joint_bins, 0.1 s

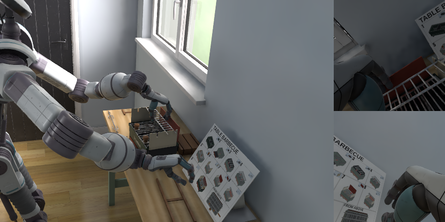R joints 87 74 -119 111 -21 -77 125, 644 -568 178, 58 -42 -70, 57 -40 71, 19, tips 22 38 153, 30 78 154, 6 78 154. L joints 55 12 -52 99 11 -92 52, 720 -83 221, 8 0 -100, -100 1 -8, 52, tips 21 -20 153, 30 -92 155, 6 -92 154. Torso joints 560. Base. Camera 43 -1601 1053, 38 82 -43, 92 -39 7

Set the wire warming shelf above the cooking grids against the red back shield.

127 127 129 133 129 125 125 49 128 126 128 128 131 128 128 130 128 131 127 130 130 130 124 127 112 128 128 128 128 128 128 128 128 128 128 128 128 128
